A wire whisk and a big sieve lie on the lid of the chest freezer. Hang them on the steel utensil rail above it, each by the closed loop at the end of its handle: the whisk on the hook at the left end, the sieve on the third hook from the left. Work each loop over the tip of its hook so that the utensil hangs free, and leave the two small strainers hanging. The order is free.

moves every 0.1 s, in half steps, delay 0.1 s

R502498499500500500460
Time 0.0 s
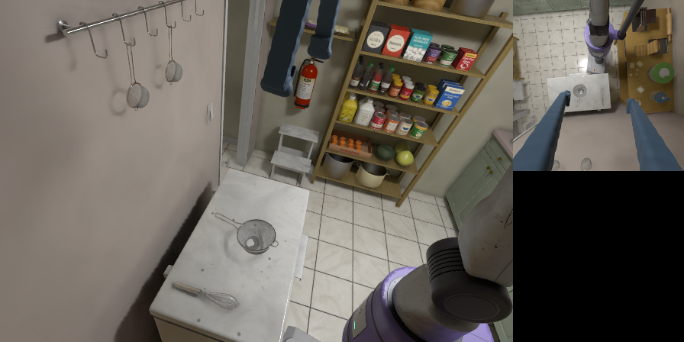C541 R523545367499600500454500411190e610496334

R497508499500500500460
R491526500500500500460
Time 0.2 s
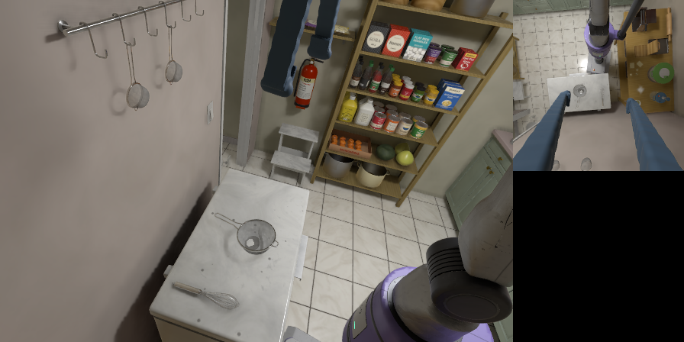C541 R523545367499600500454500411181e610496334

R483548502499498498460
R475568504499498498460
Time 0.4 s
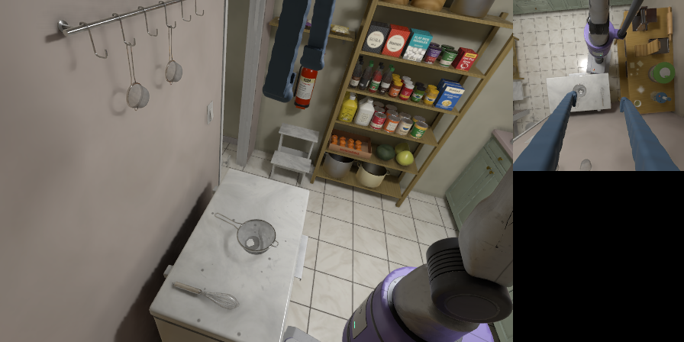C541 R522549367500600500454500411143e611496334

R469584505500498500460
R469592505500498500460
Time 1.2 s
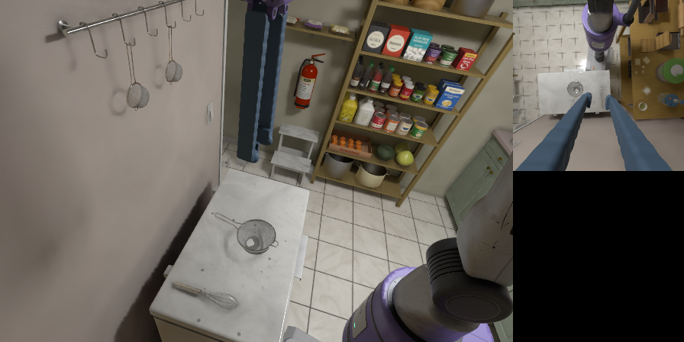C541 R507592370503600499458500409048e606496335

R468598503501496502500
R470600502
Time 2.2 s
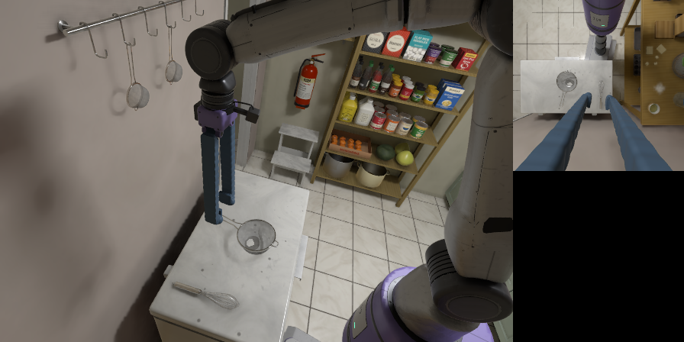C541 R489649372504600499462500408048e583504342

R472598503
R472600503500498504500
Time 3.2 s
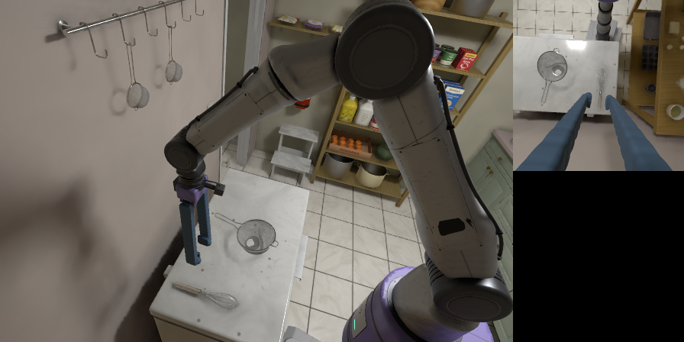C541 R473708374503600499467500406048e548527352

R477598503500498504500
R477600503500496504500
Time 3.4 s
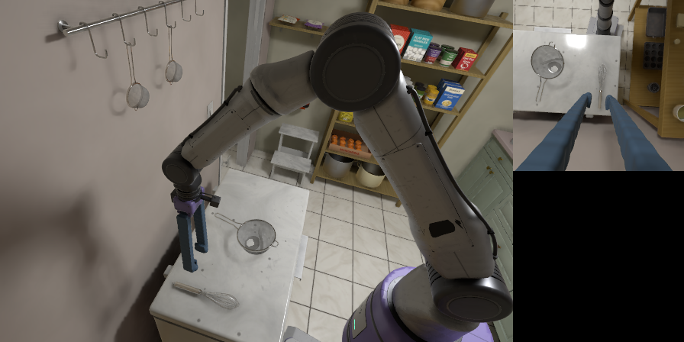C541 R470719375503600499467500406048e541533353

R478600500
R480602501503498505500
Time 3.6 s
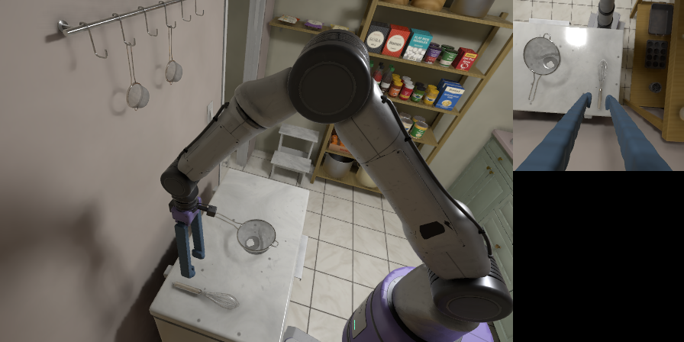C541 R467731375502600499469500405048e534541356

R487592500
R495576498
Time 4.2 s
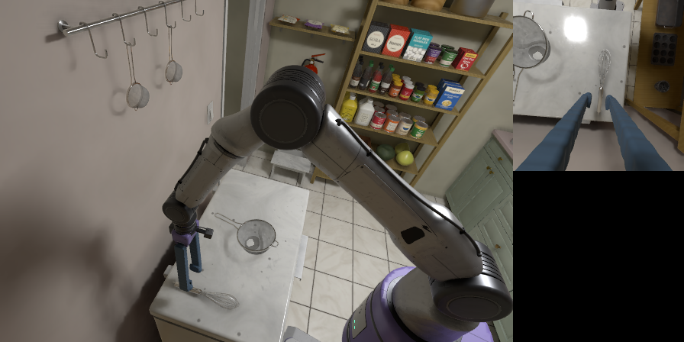C541 R465754375501600500469500405048e521558359

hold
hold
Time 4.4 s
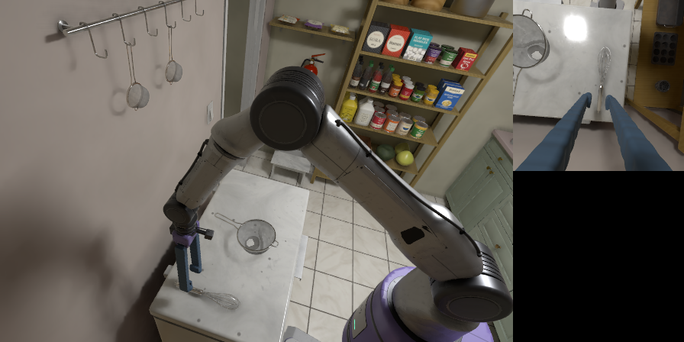C541 R464755375500600500469500405048e521558359

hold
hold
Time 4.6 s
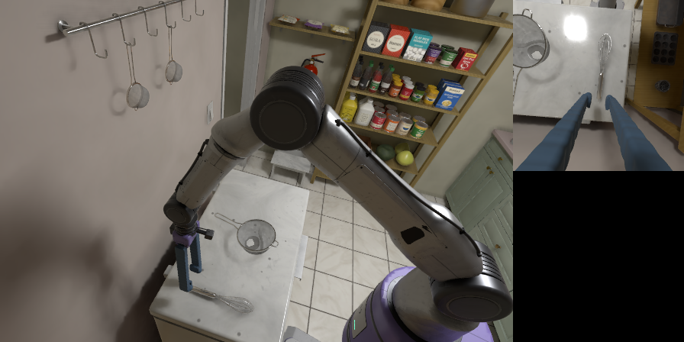C541 R464755375500600500469500405048e521558359

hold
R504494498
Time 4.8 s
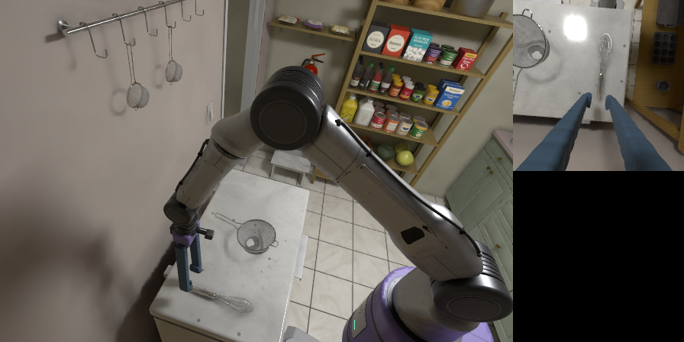C541 R465755375500600500469500405048e521558359

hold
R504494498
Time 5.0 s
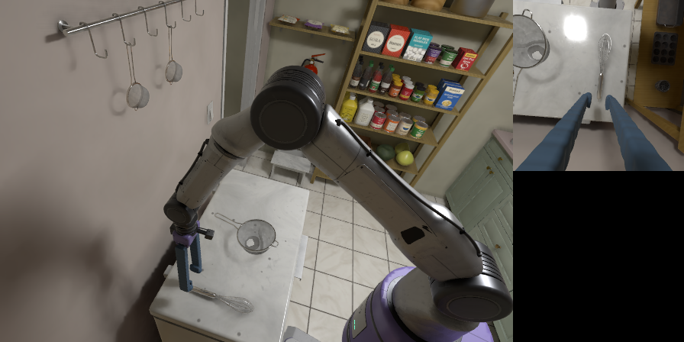C541 R465755375500600500469500405048e521558359

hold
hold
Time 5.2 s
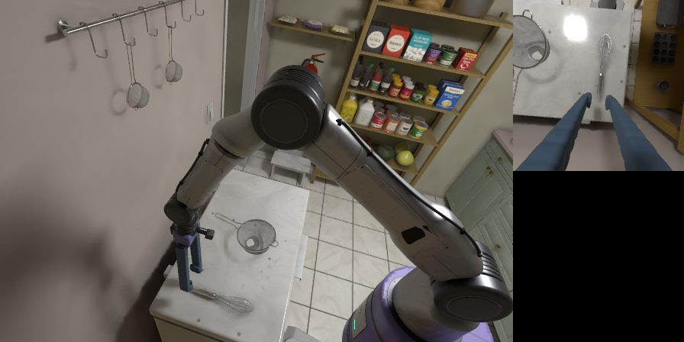C541 R465754375500600500469500405048e522558359

R515498495
R532500488
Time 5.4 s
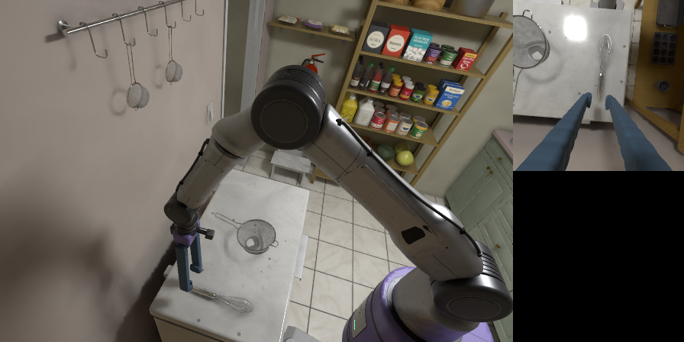C541 R465754375500600500469500405048e522557359

R546508484
R554518482500498500500
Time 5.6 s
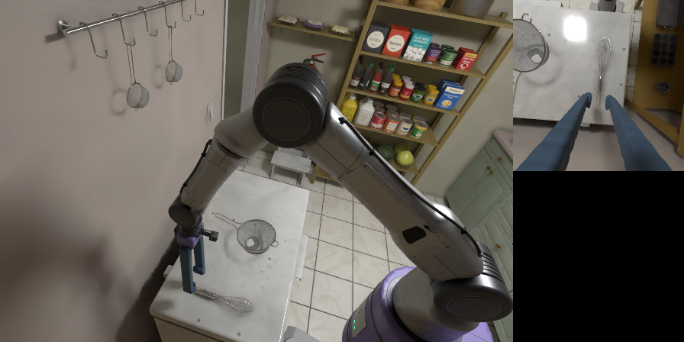C541 R469755373500600500469500405048e522556358

R542536486
R527548491
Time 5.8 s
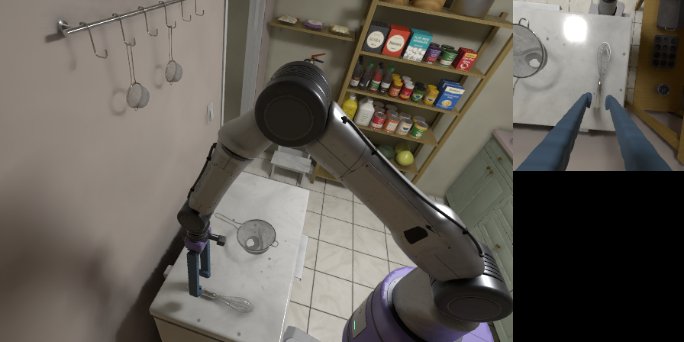C541 R475758371499600500470500405048e523555358

R513550495
R505544497
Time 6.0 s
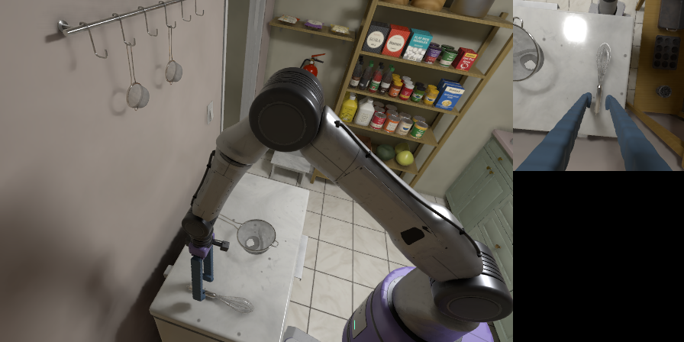C541 R477764371500600500470500405048e521559358

R504538498
R502534499500500500488
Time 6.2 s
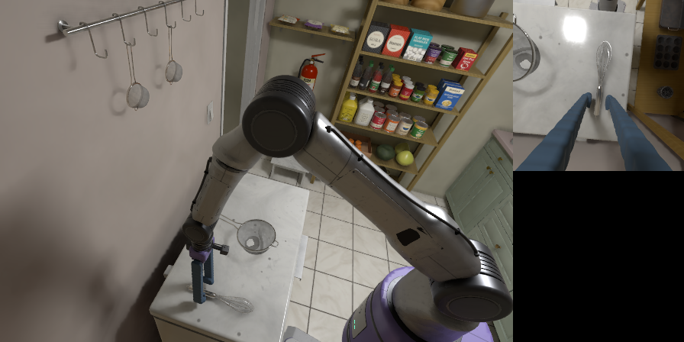C541 R477769371500600500470500405048e518563359

R502526499
R502518499
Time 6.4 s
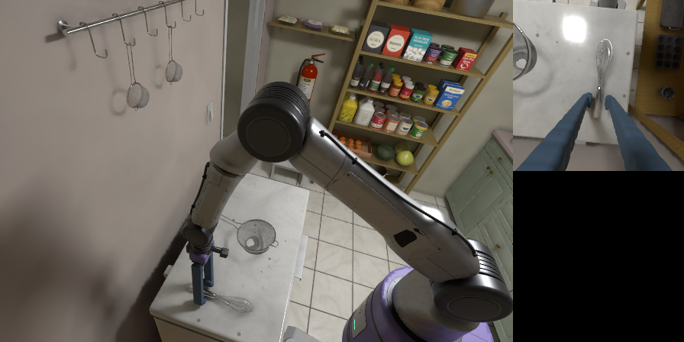C541 R477773371501600500470500405038e516566360

R502510499
R502504499
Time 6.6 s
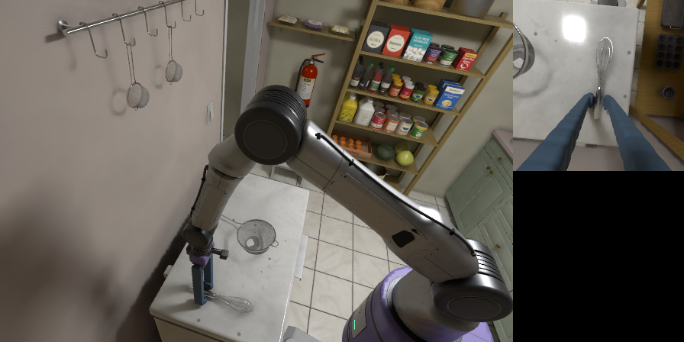C541 R477775370501600500470500405036e515568360

hold
hold
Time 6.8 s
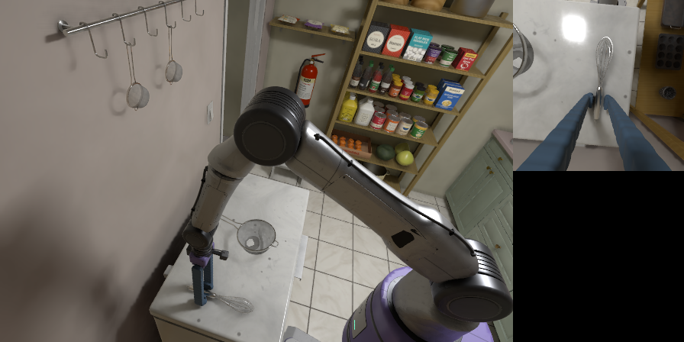C541 R477776370500600500470500405036e515569360

R500496500500500500464
hold
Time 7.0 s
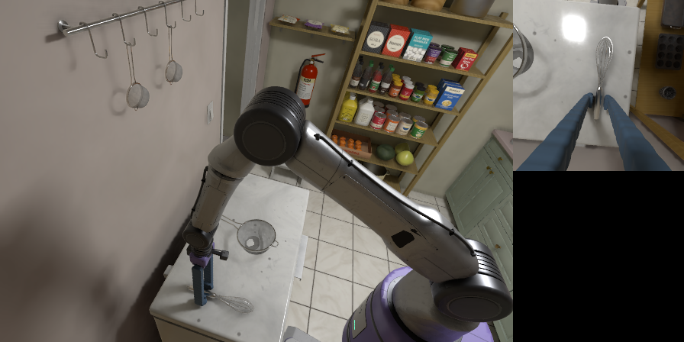C541 R477776370500600500470500405036e515569360

hold
hold
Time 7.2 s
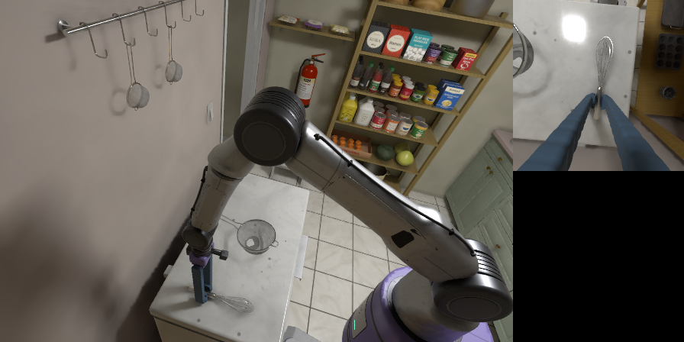C541 R477776371500600500470500405019e515569360

hold
hold
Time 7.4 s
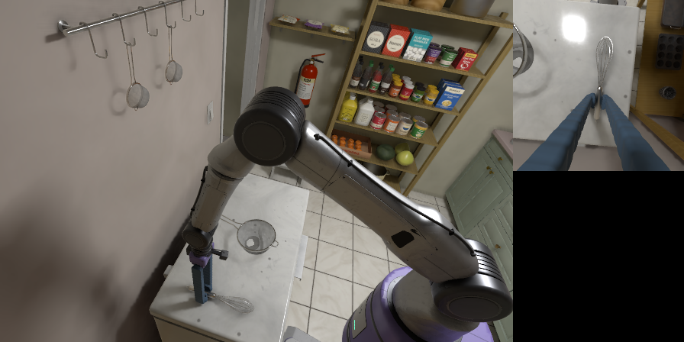C541 R477776371500600500470500405019e515569360

R502482499
R502468499
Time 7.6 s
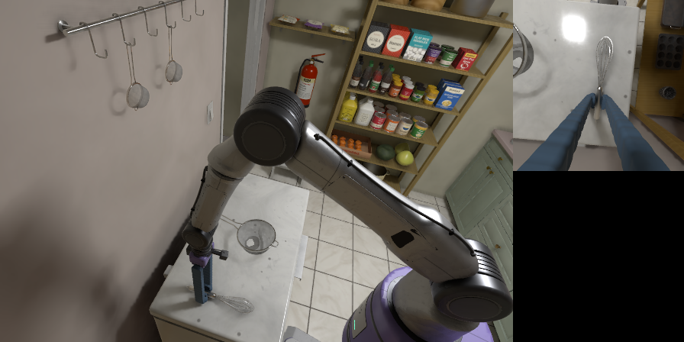C541 R477776371500600500470500405019e515569360

R504456498
R504454498
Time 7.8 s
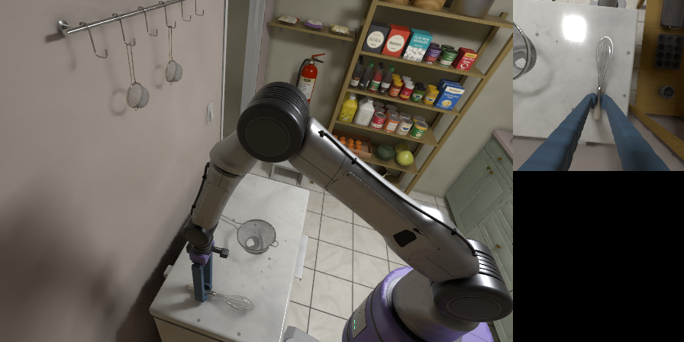C541 R477772371500600500470500405019e516566360

R502460499
R503472501
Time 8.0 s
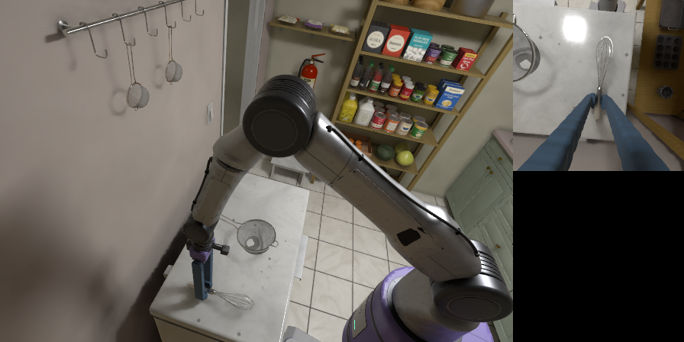C541 R477767370500600500470500405019e518562359

R500484500
hold
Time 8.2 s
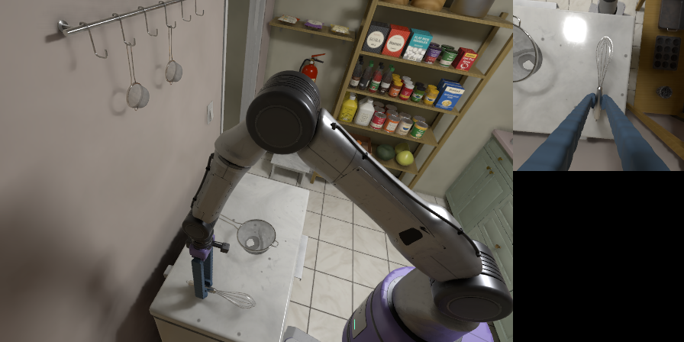C541 R477765371500600500470500405019e520560359

hold
hold
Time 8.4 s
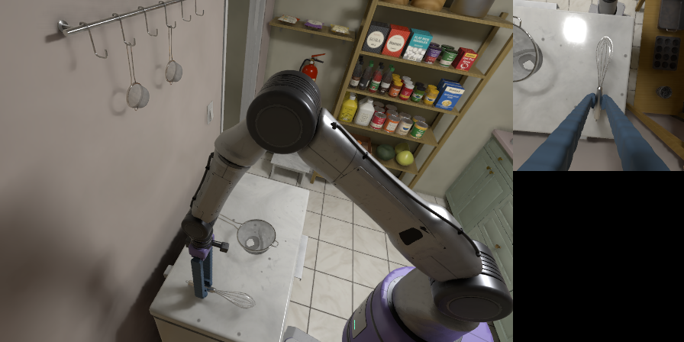C541 R477765371500600500470500405019e520560359

R503478501
R502456499
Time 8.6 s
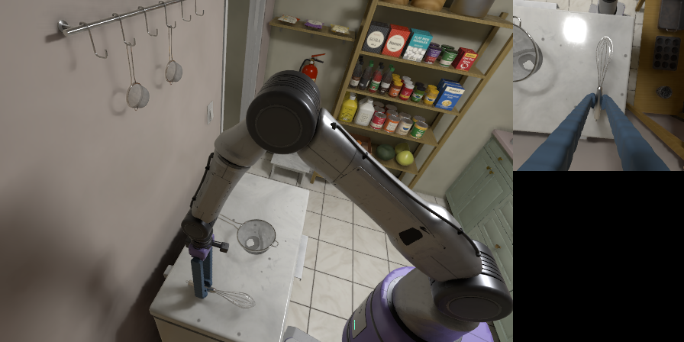C541 R477764371500600500470500405019e520560359

R502432499498500501500
R499414498496502502500
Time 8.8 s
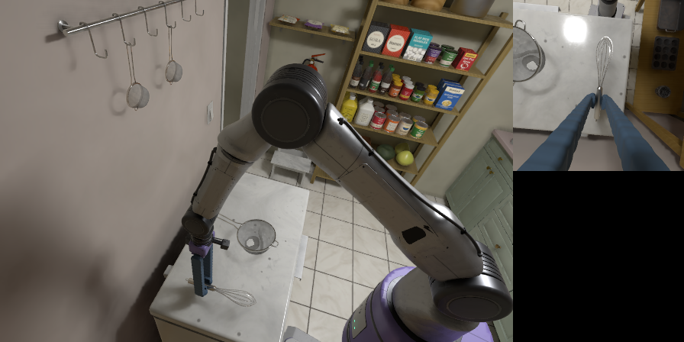C541 R477759371500600500470500405019e522557358

R494400496491504504500
R489392496487506506500
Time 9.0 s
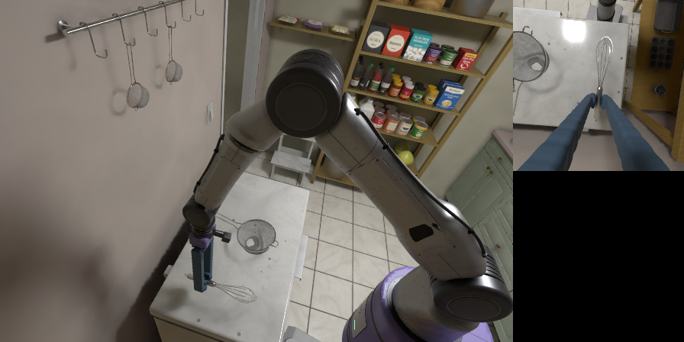C541 R477749371498600499469498405019e527550357

R487390496485508510500
R487390496483508511500
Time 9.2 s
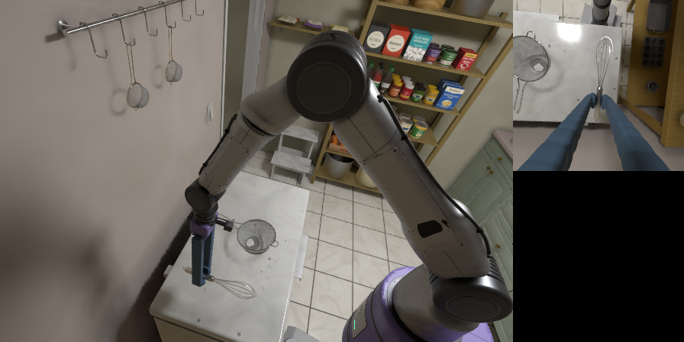C541 R475737370495600494467493406019e534542358

R487388496481508512500
R486388494481508512500
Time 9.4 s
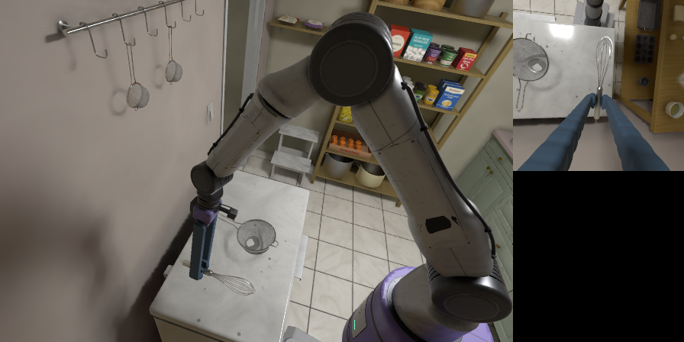C541 R474725370490599488464485408019e542534359

R486388494482510513500
R486388494480510514500
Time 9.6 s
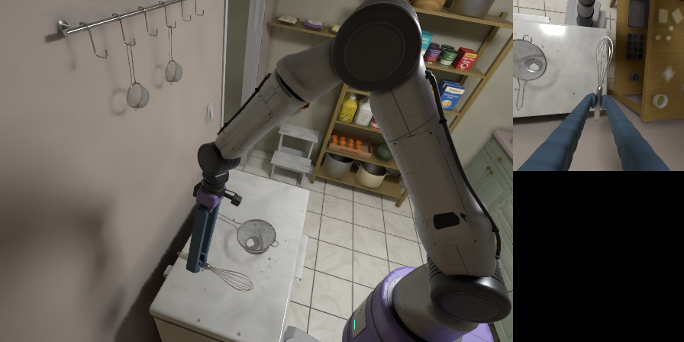C541 R472713369484597482462478410019e550528361

R488388495479508515500
R488388495479508515500
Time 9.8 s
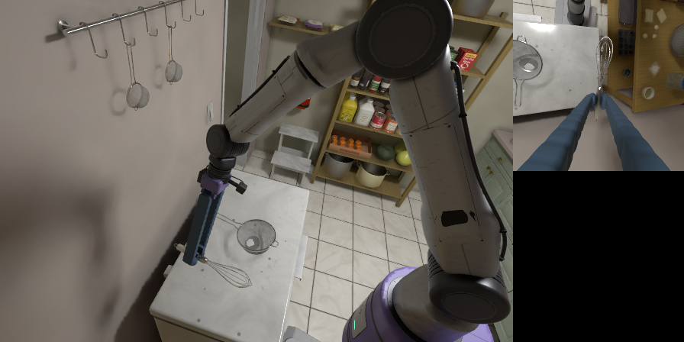C541 R470700369478595477460469414019e558522361

R488390495479508517500
R487390496479508517500
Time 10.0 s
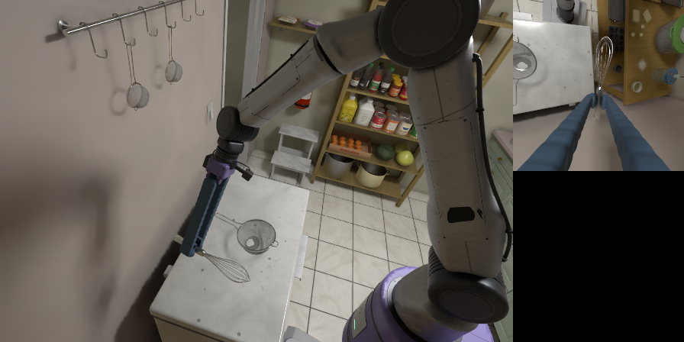C541 R469688368471591470460460418019e566517362

R487388496478508518500
R488390495478508518500
